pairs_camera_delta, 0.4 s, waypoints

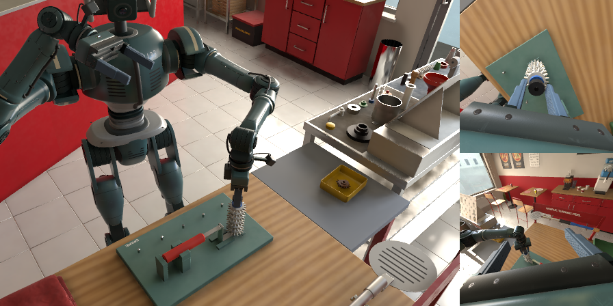R -209 -186 869, 86 50 2, -25 46 -86, 110. L 23 131 1149, -6 80 60, -5 60 -80, 38. Base. Camera 977, 5 -79 -61

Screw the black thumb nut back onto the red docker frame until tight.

R: position x=+0 y=+1 z=+1 | L: position x=+0 y=+0 z=+0 rotation rx=-0.5 ry=+4.9 rz=+3.9 grip=-13 | base forward=+0 left=+0 turn_left=+0.0
